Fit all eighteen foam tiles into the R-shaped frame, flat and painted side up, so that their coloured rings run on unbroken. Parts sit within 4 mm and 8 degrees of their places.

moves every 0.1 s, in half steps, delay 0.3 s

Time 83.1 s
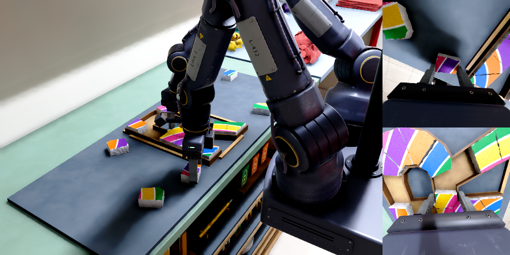C532 R491664501500600499582500443061e549553500 L500666453500600500518500598053e518535427

R506486545502466499500 L498458507500504500500
R510494573500446500500 L494474515500512500500
R515498592500434500500 L484488543500532500500
R517500604500424500500 L473496567500552500500
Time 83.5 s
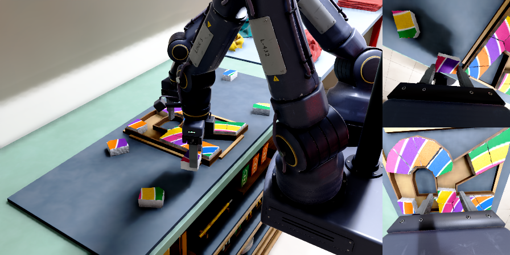C532 R491656503500600500587500450073e552549501 L500654453500600500518500598053e524531417

R517500606500420500500 L463500586500566500500
R517498606500420500500e524520584 L458500596500576500500
R515498605500422500500 L458498599500578500500
R517498606500420500500 L458498602501580502500
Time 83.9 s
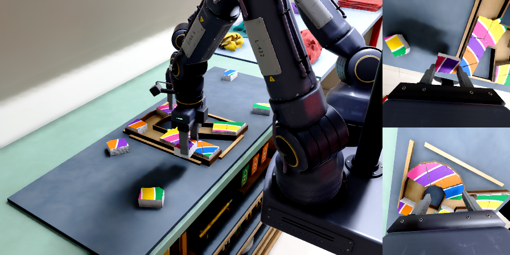C532 R494656524500600500600500500079e556550516 L496652464500600500546500589053e522532419

R514498603500420500500 L459498597501578502500
R515500605502420499500 L458498596501578502500
R517506606502420499500 L456500600500578500500
R514512601500422500500 L456502600500578500500
